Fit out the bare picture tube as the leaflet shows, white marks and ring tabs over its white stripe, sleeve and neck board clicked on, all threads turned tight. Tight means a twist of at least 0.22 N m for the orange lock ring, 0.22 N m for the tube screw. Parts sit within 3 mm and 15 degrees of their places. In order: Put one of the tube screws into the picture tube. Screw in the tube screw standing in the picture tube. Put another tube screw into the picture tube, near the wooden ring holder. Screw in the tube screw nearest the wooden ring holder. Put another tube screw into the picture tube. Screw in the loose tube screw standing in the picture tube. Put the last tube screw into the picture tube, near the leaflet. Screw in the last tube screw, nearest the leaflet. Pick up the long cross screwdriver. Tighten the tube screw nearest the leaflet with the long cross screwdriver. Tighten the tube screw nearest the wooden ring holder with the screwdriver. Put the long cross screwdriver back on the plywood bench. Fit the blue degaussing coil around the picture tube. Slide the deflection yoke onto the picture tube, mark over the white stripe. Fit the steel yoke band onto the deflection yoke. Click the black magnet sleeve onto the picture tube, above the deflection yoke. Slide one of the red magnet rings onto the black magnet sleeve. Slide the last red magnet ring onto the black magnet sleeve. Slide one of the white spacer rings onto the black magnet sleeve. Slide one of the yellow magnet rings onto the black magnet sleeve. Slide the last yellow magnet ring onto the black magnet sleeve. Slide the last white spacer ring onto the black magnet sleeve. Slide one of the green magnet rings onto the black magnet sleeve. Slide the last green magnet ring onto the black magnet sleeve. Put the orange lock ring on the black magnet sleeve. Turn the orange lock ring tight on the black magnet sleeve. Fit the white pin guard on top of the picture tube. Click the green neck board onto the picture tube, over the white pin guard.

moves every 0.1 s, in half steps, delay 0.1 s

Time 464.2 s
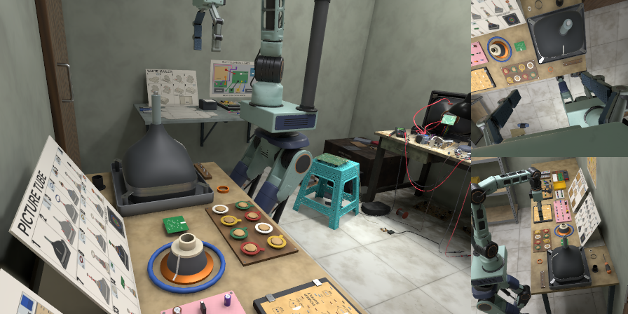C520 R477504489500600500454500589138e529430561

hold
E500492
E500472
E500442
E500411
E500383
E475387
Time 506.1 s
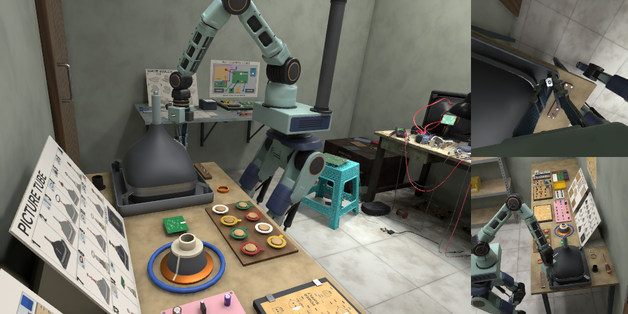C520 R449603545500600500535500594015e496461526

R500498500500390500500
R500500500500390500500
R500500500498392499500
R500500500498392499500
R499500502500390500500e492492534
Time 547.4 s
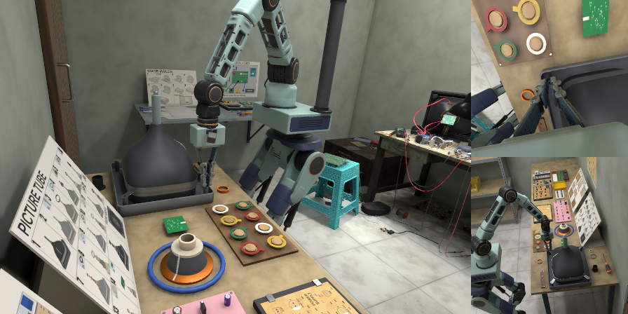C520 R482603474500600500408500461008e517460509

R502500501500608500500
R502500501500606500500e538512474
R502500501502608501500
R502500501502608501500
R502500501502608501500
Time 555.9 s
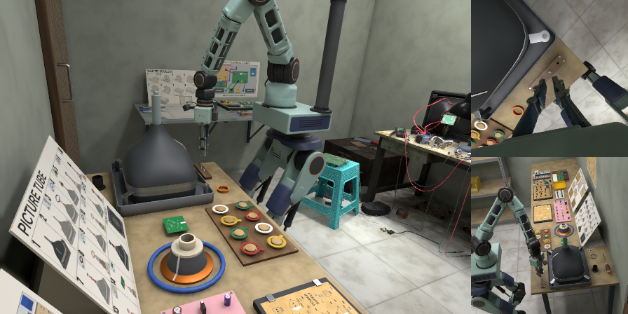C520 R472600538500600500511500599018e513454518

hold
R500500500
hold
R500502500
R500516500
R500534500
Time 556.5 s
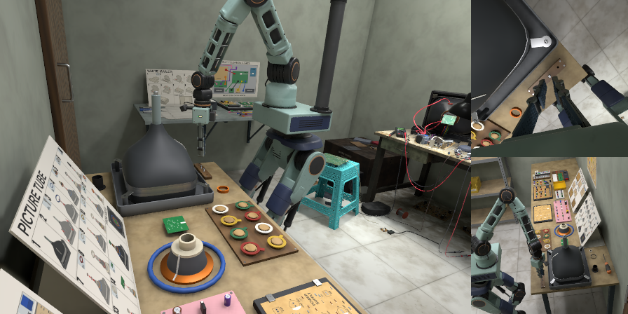C520 R470601539500600500508500600018e510455519

R500544500
R502544501
R500536500
R500526500
R500514500
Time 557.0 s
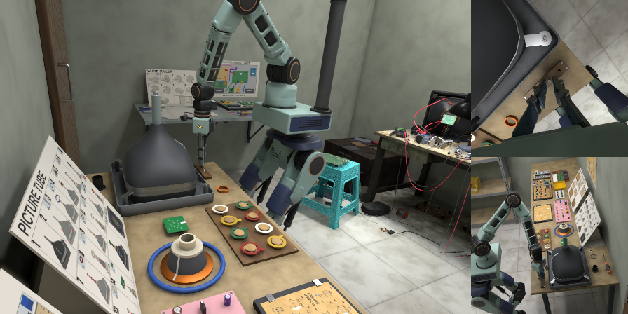C520 R471612539500600500508500600018e501462519

R500504500
hold
R500500500500500500489
hold
hold
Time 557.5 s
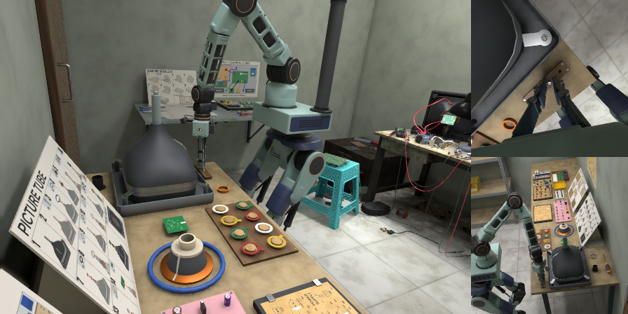C520 R471614539500600500509500600015e500463519

hold
hold
R500500500500500500497
hold
hold
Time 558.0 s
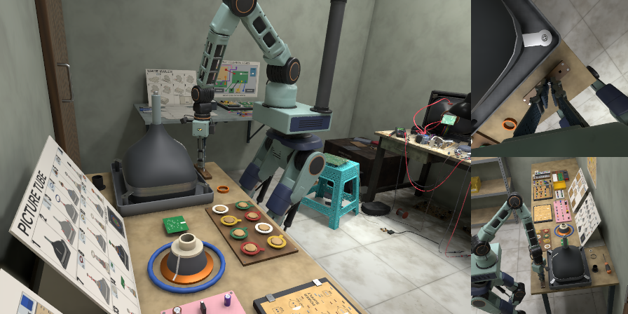C520 R471614539500600500508500600008e500463519

R500476500500496500500
R496452503500492500500e538470501
R486440511500480500500e539466507
R471438517500468500500e530466515
R457444523500464500500e515474519
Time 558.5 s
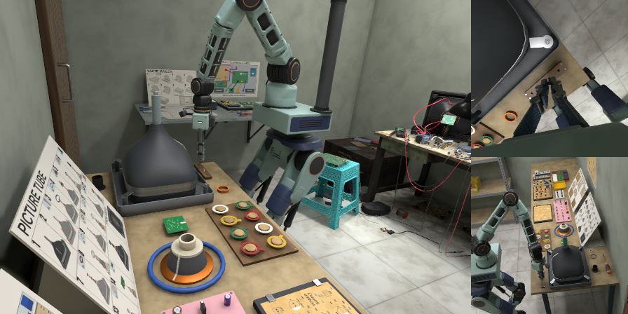C520 R469605540500600500500500600008e506458520

R446452526500464500500e500486518
R436462528500464500500
R430468527502464501500
R428476522502466501500
R425478516500466500500
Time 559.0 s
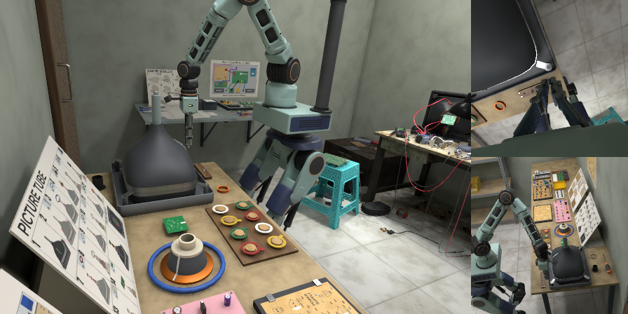C520 R454592547500600500466500594008e505454526

R423484510500464500500
R421488505500464500500
R421490496499464502500
R422492490499464502500e467530503
R426496483501464503500
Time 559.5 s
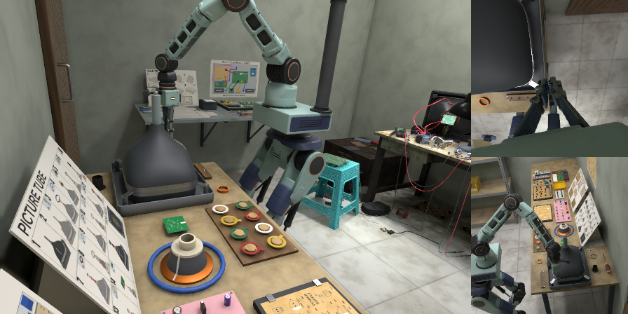C520 R432588549500600500436500577008e495459530

R425500475501464503500
R426502469499464502500
R429504464499464502500
R434504458499466502500
R438506450499466502500
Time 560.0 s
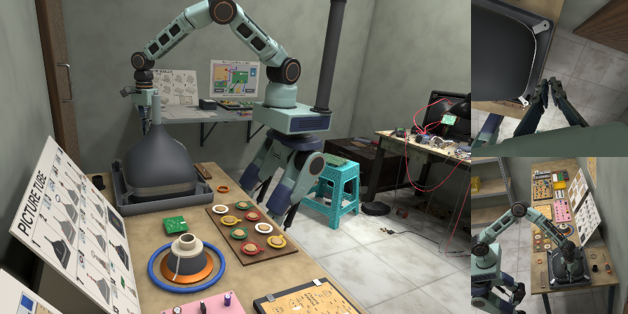C520 R412588541500600501414500551008e485470530

R442508446499464502500e471550492
R448510444499464502500
R452510440499464502500
R457512440499466502500
R467514450499474502500
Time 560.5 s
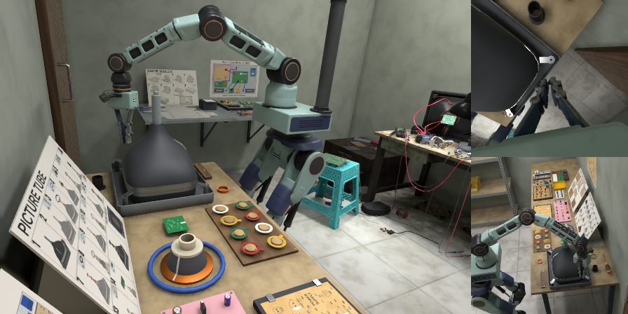C520 R397590526500600501402500518008e477484529

R481512463499482502500
R491506482499490502500
hold
R500502500
R500500500498500499500
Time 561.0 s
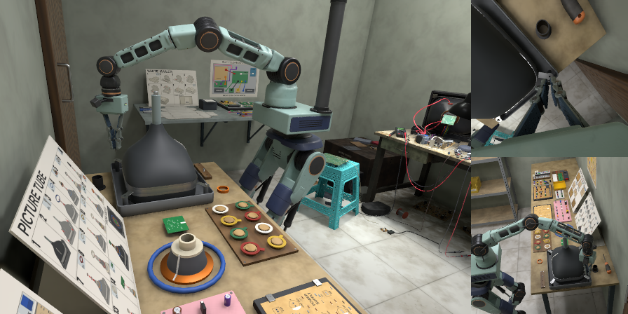C520 R392592518499600501400499503008e474491529

R500500500
hold
R500504500
R499516502
R497528501
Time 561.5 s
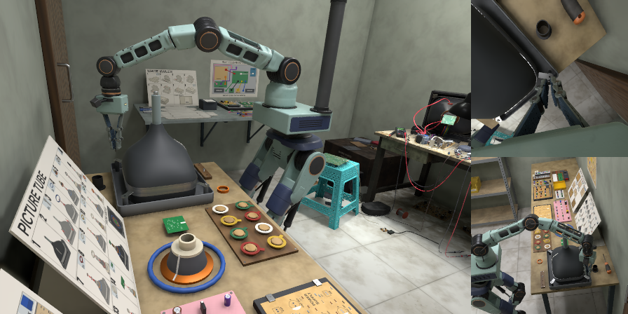C520 R392592518500600500400500503008e473492529

R497530501
R500526500
R500520500
R500514500
hold
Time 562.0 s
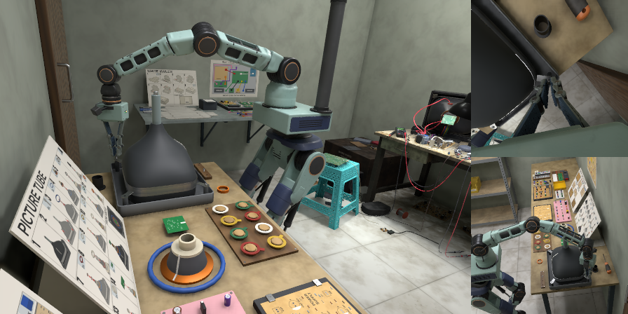C520 R392599518500600500400500503008e472496529

R500502500
hold
hold
R500504500
R500508500
R500510500
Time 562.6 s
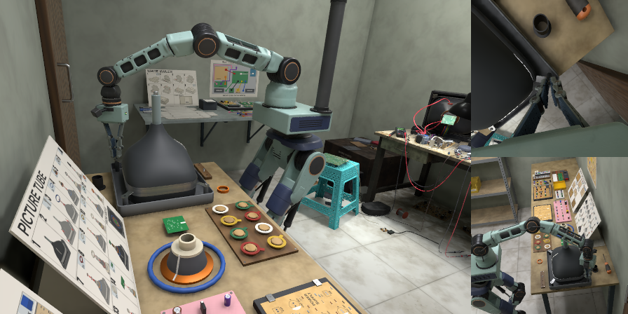C520 R391601518500600500400500503008e472496529

R500508500500500500507
hold
hold
hold
hold
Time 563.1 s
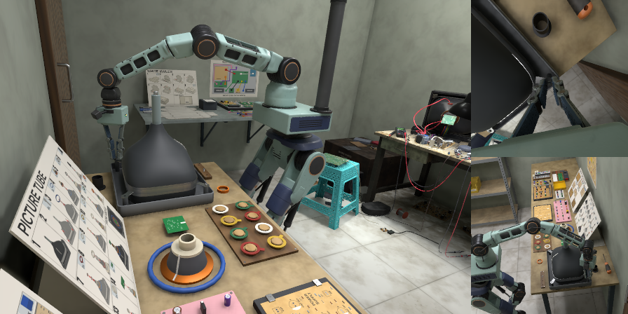C520 R391602518500600500400500503015e471498530

R500504500
R500508500
hold
hold
hold
R500502500500500500493
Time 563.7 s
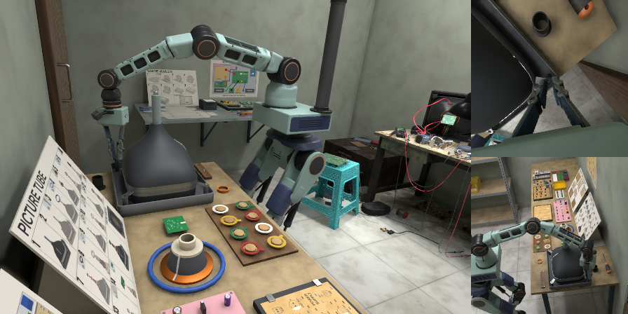C520 R392603518500600500400500503015e471498529

R500500500500508500500
R500500500500546500493
R498498499500588500500e506510483
R498498499502606501500
R498498499502608501500
